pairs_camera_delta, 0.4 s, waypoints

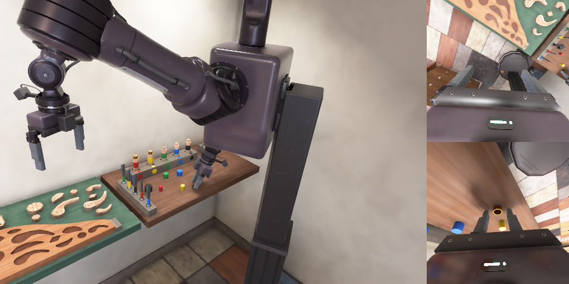R -84 194 1304, -42 85 31, 24 44 -87, 39. L -382 31 705, -9 90 43, 36 -37 86, 110. Base. Camera 765, 9 -90 -43

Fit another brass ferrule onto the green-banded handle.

R: position x=-1 y=+8 z=+3 rotation rx=+0.1 ry=-0.1 rz=+0.1 grip=-30 | L: position x=-1 y=+1 z=+0 | base forward=+0 left=+0 turn_left=+0.0
